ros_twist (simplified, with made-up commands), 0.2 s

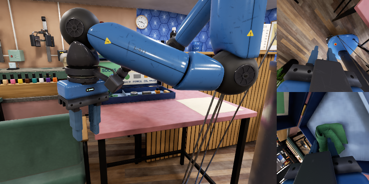R 727 -204 51, 59 15 -79, -77 -20 -61, 31. L 335 354 130, 7 -2 -100, -28 -96 0, 32. Base. Camera 67 591 309, 46 -85 -25, -88 -47 0

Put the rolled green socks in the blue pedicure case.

right_twist: {linear: {x: -0.104, y: -0.029, z: 0.067}, angular: {x: -0.24, y: 0.71, z: 0.44}}
right_gripper: {position: 0.032}
left_twist: {linear: {x: -0.025, y: -0.170, z: -0.029}, angular: {x: 0.05, y: 0.04, z: -0.47}}
left_gripper: {position: 0.032}
cmd_vel: {linear: {x: 0.000, y: 0.000}, angular: {z: 0.00}}
